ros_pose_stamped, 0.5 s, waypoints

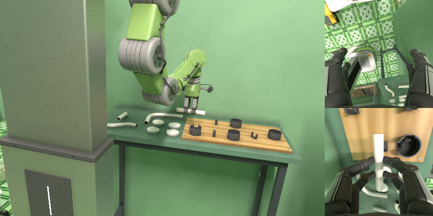R 488 -276 99, 22 1 -98, -97 -2 -22, 12, tips 19 -14 145, 18 14 146, -18 14 146, -18 -14 146. L 375 482 225, 0 0 -100, 98 -20 0, 126, tips 18 74 147, 18 -74 147, -18 -74 147, -18 74 147. Base. Camera -661 -415 512, 92 22 -34, 25 -97 5
right_pose: {position: {x: 0.4877, y: -0.2756, z: 0.0992}, orientation: {x: -0.710, y: 0.695, z: -0.075, w: 0.083}}
right_gripper: {position: 0.0117}
right_thumb: {thumb_x: 0.0185, thumb_y: -0.0136, thumb_z: 0.1453}
right_index: {index_x: 0.0184, index_y: 0.0141, index_z: 0.1459}
right_middle: {middle_x: -0.0184, middle_y: 0.0142, middle_z: 0.1459}
right_ring: {ring_x: -0.0184, ring_y: -0.0136, ring_z: 0.1457}
left_pose: {position: {x: 0.3752, y: 0.4821, z: 0.2251}, orientation: {x: -0.774, y: -0.633, z: 0.001, w: 0.001}}
left_gripper: {position: 0.1261}
left_thumb: {thumb_x: 0.0184, thumb_y: 0.0740, thumb_z: 0.1466}
left_index: {index_x: 0.0184, index_y: -0.0741, index_z: 0.1465}
left_middle: {middle_x: -0.0184, middle_y: -0.0741, middle_z: 0.1465}
left_ring: {ring_x: -0.0184, ring_y: 0.0741, ring_z: 0.1465}
base: {forward: 0.0000, left: 0.0000, turn_left: 0.000}

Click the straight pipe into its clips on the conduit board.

right_pose: {position: {x: 0.4354, y: -0.3832, z: 0.0895}, orientation: {x: -0.720, y: 0.685, z: -0.076, w: 0.078}}
right_gripper: {position: 0.0003}
right_thumb: {thumb_x: 0.0185, thumb_y: 0.0234, thumb_z: 0.1191}
right_index: {index_x: 0.0184, index_y: -0.0377, index_z: 0.1004}
right_middle: {middle_x: -0.0184, middle_y: -0.0383, middle_z: 0.1003}
right_ring: {ring_x: -0.0184, ring_y: 0.0380, ring_z: 0.1018}
left_pose: {position: {x: 0.3753, y: 0.4821, z: 0.2251}, orientation: {x: -0.774, y: -0.633, z: 0.001, w: 0.001}}
base: {forward: 0.0001, left: 0.0000, turn_left: 0.000}
